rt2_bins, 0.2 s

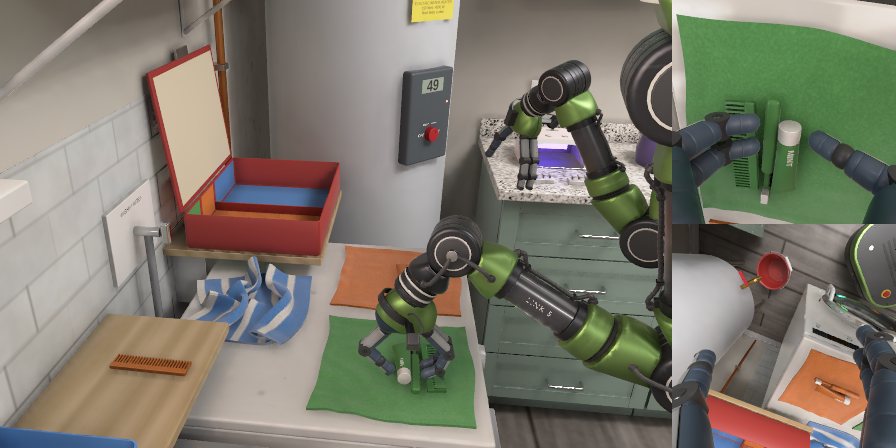R 483 -214 193, 21 1 -98, -87 47 -18, 126, tips 0 -75 146, 12 74 147, -12 74 147. L 332 342 26, -6 -5 -100, 78 62 -8, 40, tips 0 29 129, 12 -28 131, -12 -27 131. Base. Camera -85 963 628, 62 -67 -42, -73 -68 1

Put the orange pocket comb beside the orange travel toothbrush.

0 128 128 128 128 128 128 0 128 128 128 128 128 128 128 128 128 128 129 134 129 127 129 175 128 128 128 128 128 128 128 128 128 128 128 128
